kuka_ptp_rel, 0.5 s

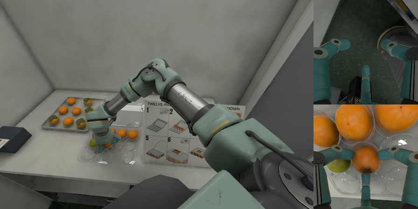R joints 92 10 -124 89 -120 61 63, 544 -26 26, 24 3 -97, -96 -12 -24, 46, tips 0 -32 134, 27 15 133, -26 16 133. L joints 110 76 -122 106 -116 92 -58, 409 461 138, 0 0 -100, 50 -87 0, 66, tips 0 41 146, 35 -21 146, -35 -20 146. Torso joints 437. Base. Head -33 42. Camera 96 -42 629, 62 -41 -67, -54 -84 0

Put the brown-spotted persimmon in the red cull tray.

R: PTP_REL {A1 9.46, A2 4.38, A3 2.97, A4 5.33, A5 7.07, A6 4.97, A7 -7.84}
R: GRIP(31.5)
L: PTP_REL {A1 0.04, A2 0.13, A3 0.00, A4 -0.03, A5 -0.05, A6 0.07, A7 -0.18}
L: GRIP(66.2)
